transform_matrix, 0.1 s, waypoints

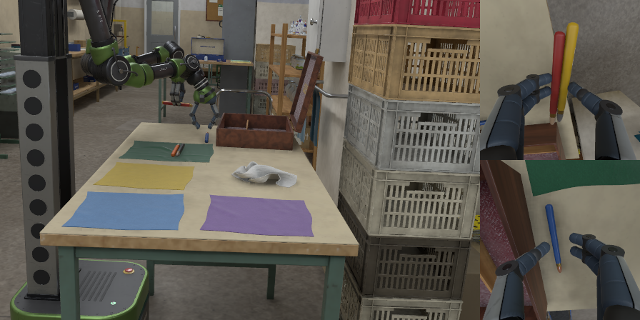R 455 123 911, 0 0 -100, -100 -2 0, 30, tips 0 -24 146, 12 23 147, -12 23 147. L 313 444 952, 0 0 -100, 26 97 0, 23, tips 0 20 145, 12 -20 146, -12 -20 147. Base. Camera 602 -1899 1286, 0 97 -25, 100 1 5
right matrix: 0.023 -1.000 -0.004 0.455 -1.000 -0.023 0.002 0.123 -0.003 0.004 -1.000 0.911; gripper: 0.030; thumb: 0.000 -0.024 0.146; index: 0.012 0.023 0.147; middle: -0.012 0.023 0.147
left matrix: -0.965 0.261 -0.001 0.313 0.261 0.965 0.002 0.444 0.002 0.002 -1.000 0.952; gripper: 0.023; thumb: 0.000 0.020 0.145; index: 0.012 -0.020 0.146; middle: -0.012 -0.020 0.147
base: 0.000 0.000 0.000

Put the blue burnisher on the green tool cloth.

right matrix: 0.025 -1.000 -0.002 0.463 -1.000 -0.025 0.006 0.146 -0.006 0.002 -1.000 0.911; gripper: 0.029
left matrix: -0.968 0.251 0.000 0.313 0.251 0.968 0.007 0.444 0.001 0.007 -1.000 0.952; gripper: 0.009; thumb: 0.000 0.012 0.143; index: 0.012 -0.013 0.144; middle: -0.012 -0.012 0.145
